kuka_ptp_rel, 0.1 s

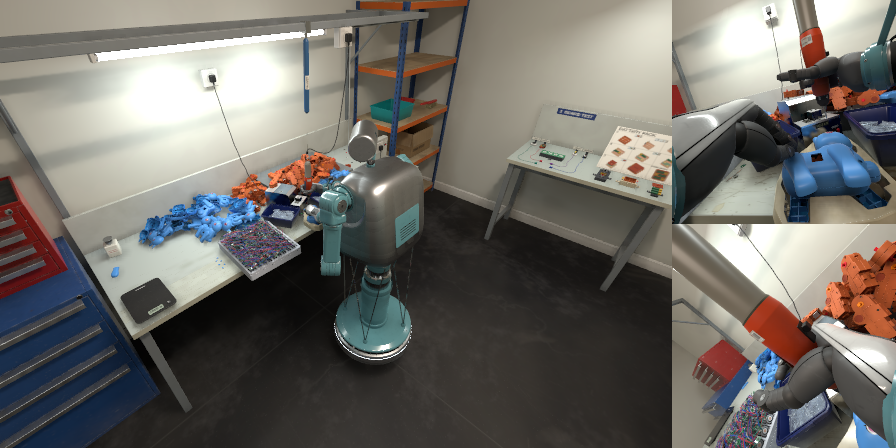R joints 42 24 -52 93 91 -8 39, 551 45 184, -1 100 0, 100 1 0, 14, tips 26 4 123, 19 35 106, 6 31 74. L joints 1 13 -43 124 -51 -53 84, 454 55 86, 62 -35 -70, -78 -37 -51, 0, tips 14 -44 123, 22 -50 126, 4 -49 125. Torso joints 253. Base. Camera -718 1027 1110, 57 -57 -59, -71 -70 -1

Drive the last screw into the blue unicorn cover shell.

R: PTP_REL {A1 -4.62, A2 -0.30, A3 3.72, A4 3.81, A5 -5.66, A6 -2.55, A7 2.77}
R: GRIP(15.2)
